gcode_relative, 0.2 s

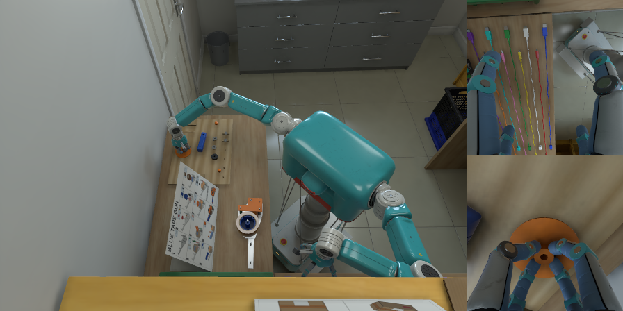R 386 -687 24, -1 0 -100, 54 -84 -1, 19, tips 0 -17 123, 15 0 123, 0 16 124, -17 0 124. L 390 234 304, 0 0 -100, 0 -100 0, 126, tips 0 73 123, 73 0 123, 0 -73 123, -73 0 123. Camera 773 310 1476, -33 -44 -83, -75 66 -5

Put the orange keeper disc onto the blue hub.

T1 G91 G1 X0.0 Y0.0 Z0.0 A0.0 B0.0 C0.0 S2.6
T1 M100 (thumb) 0.0 3.7 -2.2
T1 M100 (index) -6.5 0.0 -3.7
T1 M100 (middle) 0.0 -7.7 -4.4
T1 M100 (ring) 6.2 0.0 -3.5
